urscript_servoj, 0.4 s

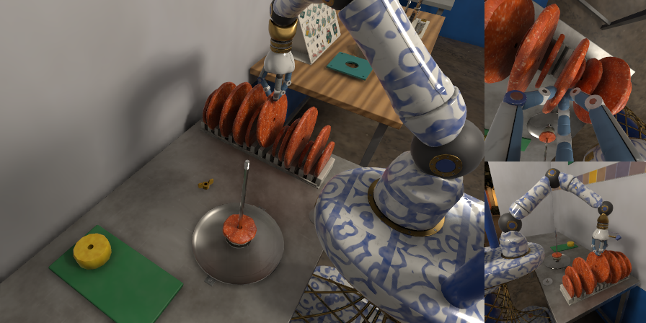R joints -6 44 -45 95 33 59 130, 488 -215 229, -7 0 -100, -100 1 7, 6, tips 0 -23 144, 6 -1 146, -4 -1 146. Torso joints 591. Base. Camera 173 558 767, 33 -62 -71, -85 -53 7
servoj([-0.0993, 0.7750, -0.7936, 1.6583, 0.5709, 1.0309, 2.2675])
rq_move(245)
set_thumb([0.000, -0.023, 0.144])
set_index([0.006, -0.001, 0.146])
set_middle([-0.004, -0.001, 0.146])
set_torso([0.591])
set_base([0.000, 0.000, 0.0000])

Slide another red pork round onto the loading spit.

servoj([-0.1019, 0.7645, -0.7932, 1.6923, 0.5745, 1.0062, 2.2529])
rq_move(205)
set_thumb([0.000, -0.005, 0.136])
set_index([-0.025, -0.014, 0.120])
set_middle([0.027, -0.016, 0.119])
set_base([0.000, 0.000, -0.0001])
